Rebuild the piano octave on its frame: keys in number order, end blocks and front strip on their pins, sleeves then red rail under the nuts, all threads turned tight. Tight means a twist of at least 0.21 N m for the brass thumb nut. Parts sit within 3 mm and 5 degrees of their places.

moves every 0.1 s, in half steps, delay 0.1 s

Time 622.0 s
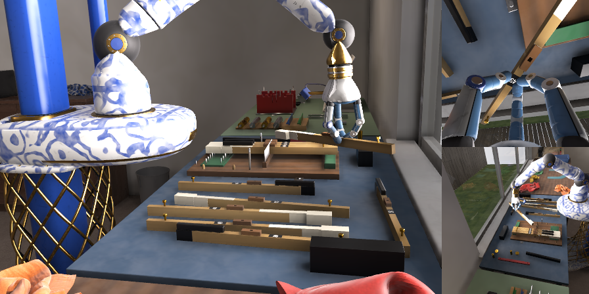C513 R573564532504600497581499559006t500485645i505508642m495507642e506453543

R489498630494426500500
R490498621494432500500e484498554
R491500608494440502500
R493500581496454502500
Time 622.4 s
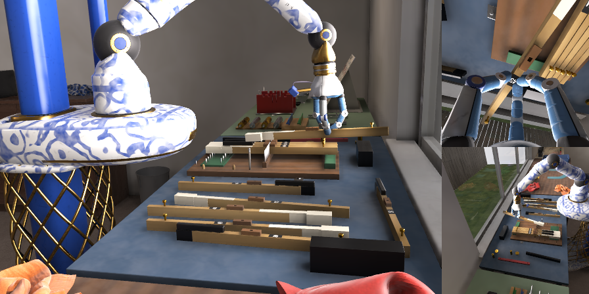C513 R570564558506600494541503591006t500485645i505508642m495507642e502452555

R496500552498470501500
R497498525500484500500
hold
hold
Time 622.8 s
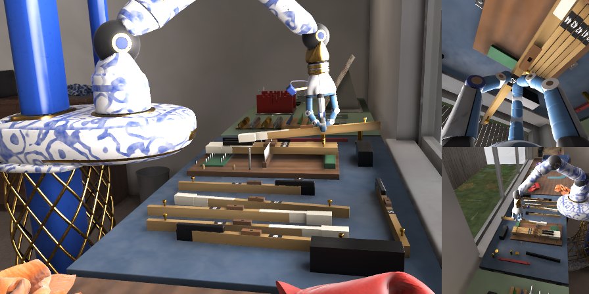C513 R569564568507600494522504597006t500485645i505508642m495508642e501453560

hold
B499500500
B492502500
B480505500
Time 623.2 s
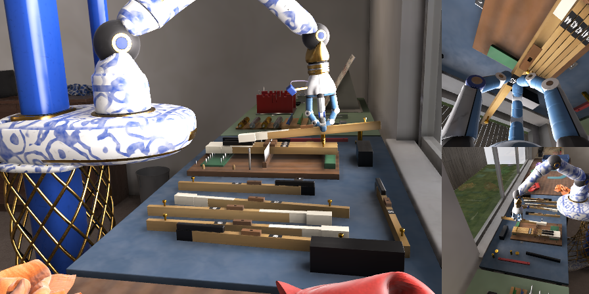C513 R569564567507600494522504597006t500485645i505508642m495508642e501452559

B467509500
R496496502497500499500 B457511500
R498498501 B453512499
B454512499
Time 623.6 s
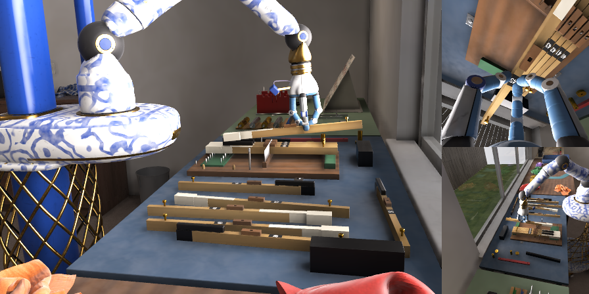C513 R556564575507600494522505597006t500485645i505508642m495508642e490452566

B461510500
B472507500
B486503500
hold
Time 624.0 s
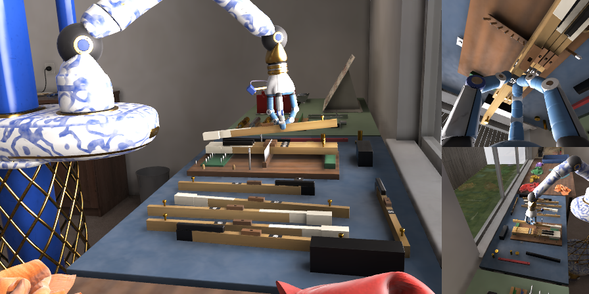C513 R542564581507600493522505597006t500485645i505508642m495508642e474453574

hold
hold
hold
hold
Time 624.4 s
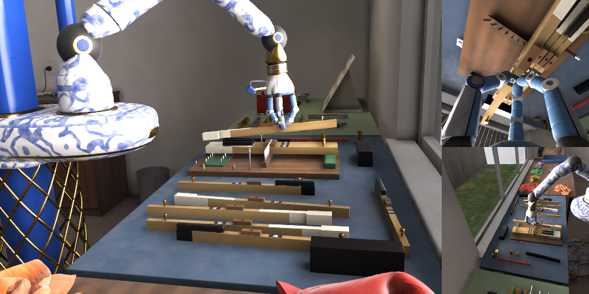C513 R542564581507600493522505597006t500485645i505508642m495508642e474453574

hold
R500514494501500502500
R497526488
R499528487503500501500
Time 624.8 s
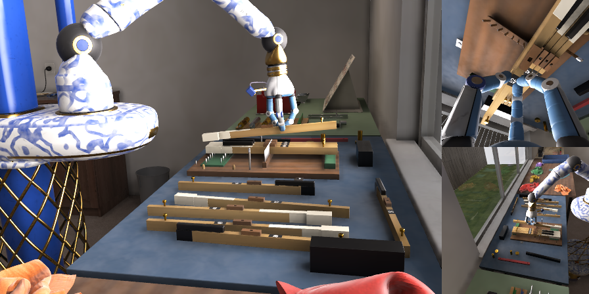C513 R542566580506600494522505597006t500485645i505508642m495508642e474453574

R498520494
R499516498
R500514500
R500514500500502500500
